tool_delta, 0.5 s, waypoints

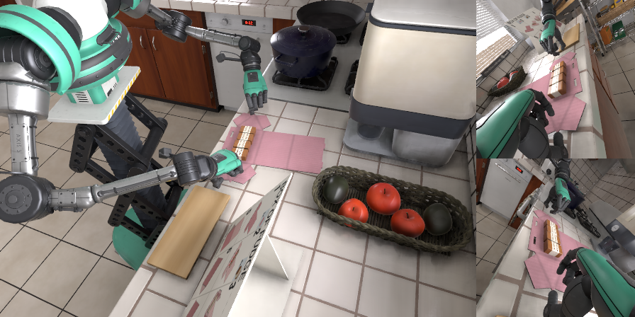R -88 704 600, 12 98 14, 58 -18 80, 18, tips 17 24 106, 17 70 108, 6 44 75, -10 40 66, -21 39 60. L -10 705 887, 0 99 -17, -7 17 98, 18, tips 17 -24 106, 17 -70 108, 6 -43 74, -10 -40 66, -21 -39 60. Base. Camera 723, -6 72 69, 100 8 0

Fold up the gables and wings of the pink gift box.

R505503523500500499501t500499500i500500500m500500500r500500500l501500500 L503498523499500500501t500500500i500500500m500500501r501500500l500500500 B500500500
